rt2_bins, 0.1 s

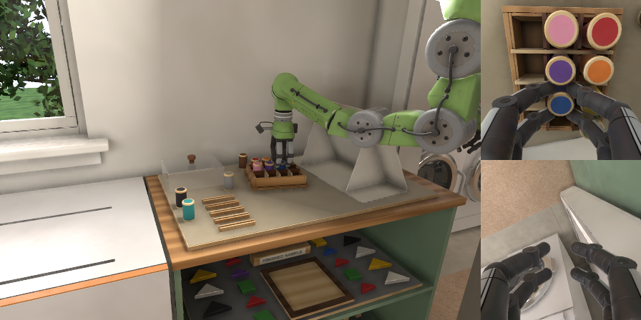R 709 -52 81, 22 20 -96, -27 95 14, 24, tips 18 -20 147, 18 20 147, -18 20 147, -18 -20 147. L 333 599 80, 1 0 -100, 90 43 1, 12, tips 18 14 146, 18 -14 147, -18 -14 146, -18 14 147. Base. Camera -746 435 494, 90 26 -35, 28 -96 1

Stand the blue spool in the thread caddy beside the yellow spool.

0 128 128 128 128 128 128 208 128 128 128 128 128 128 128 128 128 128 128 128 128 128 128 128 128 128 225 128 128 128 128 126 128 128 127 128 128 130 128 128 128 128
